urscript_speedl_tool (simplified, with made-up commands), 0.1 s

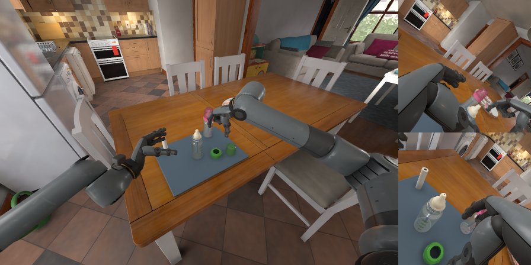R 86 397 499, -1 100 1, -63 -1 78, 52, tips 16 0 123, 28 93 125, 6 44 75, -13 40 67. L -113 357 374, 87 14 47, 47 1 -88, 96, tips 17 13 122, 29 -106 123, 6 -107 125, -18 -107 121. Base. Head -7 40. Camera 579, 0 64 77, 100 0 0

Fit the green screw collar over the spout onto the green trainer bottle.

right: speedl(in_tool([0.000, 0.003, 0.237, -0.08, 0.02, 0.04]), a=5)
right: rq_move(116)
right: set_thumb([0.000, 0.000, 0.000])
right: set_index([0.000, 0.000, 0.000])
right: set_middle([0.000, 0.000, 0.000])
right: set_ring([0.000, 0.000, 0.000])
left: speedl(in_tool([0.000, 0.000, 0.000, 0.00, 0.00, 0.00]), a=5)
left: rq_move(0)
left: set_thumb([0.000, 0.000, 0.000])
left: set_index([0.000, 0.000, 0.000])
left: set_middle([0.000, 0.000, 0.000])
left: set_ring([0.000, 0.000, 0.000])
set_base([0.000, 0.000, 0.00])
set_head([0.00, 0.00])
